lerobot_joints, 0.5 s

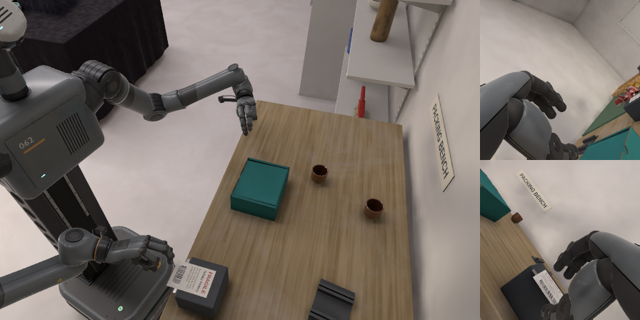R joints 25 66 -74 127 -50 -44 90, 472 -57 107, 65 15 -74, 57 54 61, 48, tips 17 15 123, 26 79 125, 6 79 125, -13 40 67. L joints -5 35 46 91 123 -92 -70, 444 458 183, 51 -64 -57, -33 47 -82, 48, tips 16 -15 124, 26 -79 125, 6 -79 125, -13 -40 66. Torso joints 649. Base. Camera 871 -308 941, -35 60 -72, 86 50 0
{"right_j1.pos": 25.3, "right_j2.pos": 66.3, "right_j3.pos": -73.5, "right_j4.pos": 126.9, "right_j5.pos": -50.3, "right_j6.pos": -43.6, "right_j7.pos": 90.4, "right_grip.pos": 50, "right_thumb_x.pos": 17.0, "right_thumb_y.pos": 14.7, "right_thumb_z.pos": 123.2, "right_index_x.pos": 26.5, "right_index_y.pos": 79.1, "right_index_z.pos": 124.5, "right_middle_x.pos": 5.6, "right_middle_y.pos": 78.6, "right_middle_z.pos": 124.7, "right_ring_x.pos": -13.1, "right_ring_y.pos": 40.2, "right_ring_z.pos": 66.8, "left_j1.pos": -5.4, "left_j2.pos": 35.2, "left_j3.pos": 45.9, "left_j4.pos": 90.7, "left_j5.pos": 122.8, "left_j6.pos": -91.5, "left_j7.pos": -70.3, "left_grip.pos": 50, "left_thumb_x.pos": 16.2, "left_thumb_y.pos": -14.9, "left_thumb_z.pos": 123.6, "left_index_x.pos": 26.4, "left_index_y.pos": -78.5, "left_index_z.pos": 124.6, "left_middle_x.pos": 5.6, "left_middle_y.pos": -79.4, "left_middle_z.pos": 124.5, "left_ring_x.pos": -13.1, "left_ring_y.pos": -40.3, "left_ring_z.pos": 66.4, "t1.pos": 648.9, "forward.pos": 0.0, "left.pos": 0.0, "turn_left.pos": 0.0}

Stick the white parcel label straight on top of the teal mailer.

{"right_j1.pos": 24.0, "right_j2.pos": 66.2, "right_j3.pos": -73.4, "right_j4.pos": 125.5, "right_j5.pos": -52.8, "right_j6.pos": -42.7, "right_j7.pos": 92.3, "right_grip.pos": 45, "right_thumb_x.pos": 17.0, "right_thumb_y.pos": 18.7, "right_thumb_z.pos": 123.2, "right_index_x.pos": 26.5, "right_index_y.pos": 75.1, "right_index_z.pos": 124.5, "right_middle_x.pos": 5.6, "right_middle_y.pos": 74.6, "right_middle_z.pos": 124.7, "right_ring_x.pos": -13.3, "right_ring_y.pos": 40.2, "right_ring_z.pos": 67.0, "left_j1.pos": -5.4, "left_j2.pos": 35.2, "left_j3.pos": 45.8, "left_j4.pos": 90.7, "left_j5.pos": 122.8, "left_j6.pos": -91.5, "left_j7.pos": -70.3, "left_grip.pos": 50, "left_thumb_x.pos": 16.4, "left_thumb_y.pos": -14.9, "left_thumb_z.pos": 123.7, "left_index_x.pos": 26.8, "left_index_y.pos": -79.1, "left_index_z.pos": 124.3, "left_middle_x.pos": 5.6, "left_middle_y.pos": -79.4, "left_middle_z.pos": 124.5, "left_ring_x.pos": -13.3, "left_ring_y.pos": -40.2, "left_ring_z.pos": 66.6, "t1.pos": 649.0, "forward.pos": 0.0, "left.pos": 0.0, "turn_left.pos": 0.0}
